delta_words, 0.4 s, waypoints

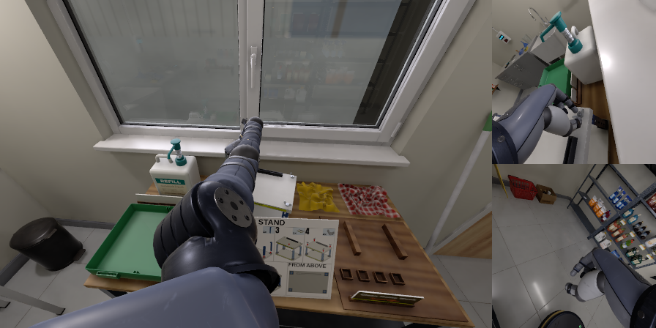R 544 489 -20, 0 100 -1, 43 -1 -90, 7, tips 15 31 125, 16 62 125, 6 44 75, -9 41 66, -21 39 59. L -64 575 726, 0 100 0, 95 0 32, 2, tips 15 -35 124, 16 -60 125, 6 -44 74, -10 -40 66, -22 -39 60. Base. Head 72 39. Camera 796, 0 63 78, 100 0 0

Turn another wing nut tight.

R right 0 open 1t500500500i500500500m500500500r500500499l500500500 L down 7 near 1 cw 23 open 1t500501500i500499500m500500500r499500500l500500500 B500500500 E499500
